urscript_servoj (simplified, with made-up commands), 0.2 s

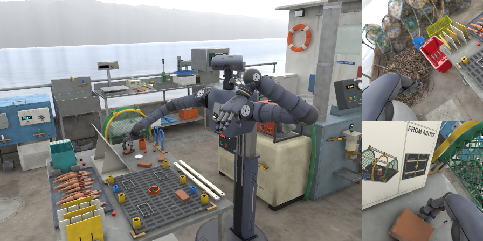R joints 43 67 -65 72 39 -57 84, 522 -613 24, 0 0 -100, 48 -88 0, 39, tips 15 20 124, 24 74 126, 6 74 125, -10 41 57, -22 41 52. L joints 15 98 23 108 97 -89 21, 419 445 478, 0 0 -100, -100 0 0, 96, tips 15 12 123, 21 -106 124, 4 -106 125, -13 -107 122, -28 -104 102. Torso joints 792. Base. Camera 1084 1243 829, -47 -83 -29, -87 50 -3
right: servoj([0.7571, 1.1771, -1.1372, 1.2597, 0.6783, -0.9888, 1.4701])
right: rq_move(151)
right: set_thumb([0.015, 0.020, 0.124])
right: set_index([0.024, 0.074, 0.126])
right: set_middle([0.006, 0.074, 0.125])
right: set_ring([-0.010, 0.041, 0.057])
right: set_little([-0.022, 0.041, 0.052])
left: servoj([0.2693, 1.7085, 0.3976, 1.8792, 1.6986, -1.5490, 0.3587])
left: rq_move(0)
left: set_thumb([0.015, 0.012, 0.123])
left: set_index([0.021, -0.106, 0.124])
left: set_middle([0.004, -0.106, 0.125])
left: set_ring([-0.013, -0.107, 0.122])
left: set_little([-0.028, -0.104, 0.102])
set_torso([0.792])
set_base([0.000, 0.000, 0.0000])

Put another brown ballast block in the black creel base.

right: servoj([0.7833, 1.2211, -1.1128, 1.3494, 0.6989, -1.0529, 1.4584])
right: rq_move(190)
right: set_thumb([0.018, 0.048, 0.116])
right: set_index([0.023, 0.059, 0.122])
right: set_middle([0.006, 0.059, 0.121])
right: set_little([-0.021, 0.041, 0.052])
left: servoj([0.2818, 1.6931, 0.3975, 1.8795, 1.6903, -1.5639, 0.3545])
set_base([0.000, 0.000, -0.0004])
